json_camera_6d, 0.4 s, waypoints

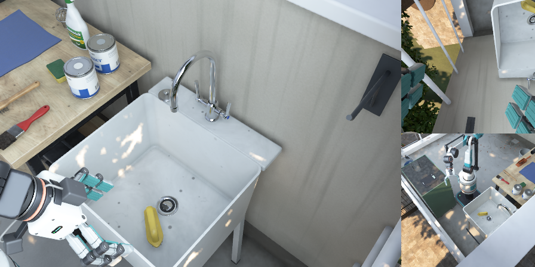R -151 154 692, 54 36 76, -38 -71 60, 120. Camera 1993, 0 -61 -79
{"arm": {"position": [-0.151, 0.154, 0.692], "rotation": [-0.755, 0.609, 0.242, -0.376, -0.705, 0.601], "gripper": 0.120}}

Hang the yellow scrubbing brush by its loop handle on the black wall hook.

{"arm": {"position": [-0.137, 0.162, 0.841], "rotation": [-0.678, 0.734, -0.043, -0.629, -0.548, 0.551], "gripper": 0.120}}
